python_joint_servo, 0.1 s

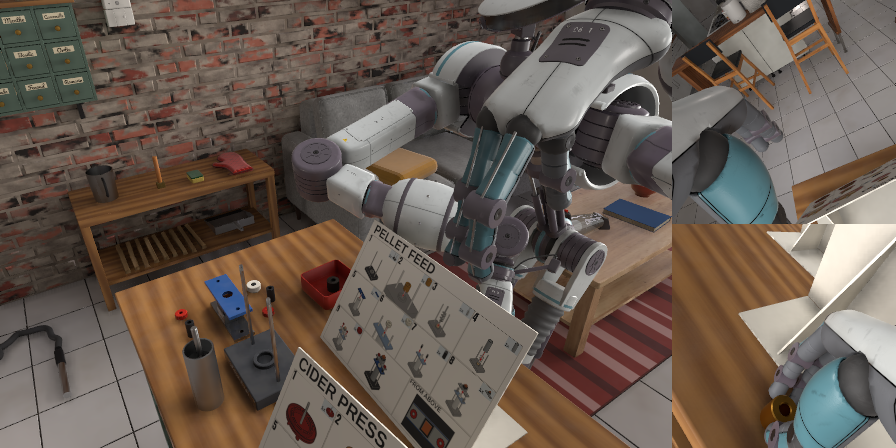R joints 101 0 -107 124 -147 87 -81, 377 275 32, 0 2 -100, 85 52 1, 23, tips 21 35 153, 34 78 155, 9 78 154. L joints 122 67 -53 92 73 -103 28, 679 524 576, 0 0 -100, -98 -19 0, 119, tips 21 14 152, 30 -130 154, 6 -130 154. Torso joints 477. Base. Camera 989 773 793, -40 -76 -51, -87 48 -3
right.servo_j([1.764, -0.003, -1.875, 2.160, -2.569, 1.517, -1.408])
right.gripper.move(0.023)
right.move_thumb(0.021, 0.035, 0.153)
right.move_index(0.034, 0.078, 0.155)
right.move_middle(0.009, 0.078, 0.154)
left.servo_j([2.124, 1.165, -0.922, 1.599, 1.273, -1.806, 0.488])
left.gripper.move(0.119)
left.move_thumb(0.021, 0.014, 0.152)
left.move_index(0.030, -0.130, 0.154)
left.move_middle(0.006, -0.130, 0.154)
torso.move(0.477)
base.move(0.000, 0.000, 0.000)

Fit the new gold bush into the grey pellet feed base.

right.servo_j([1.775, -0.001, -1.860, 2.174, -2.553, 1.528, -1.408])
right.gripper.move(0.008)
right.move_thumb(0.022, 0.045, 0.151)
right.move_index(0.033, 0.071, 0.153)
right.move_middle(0.009, 0.075, 0.153)
left.servo_j([2.124, 1.165, -0.922, 1.600, 1.273, -1.806, 0.488])
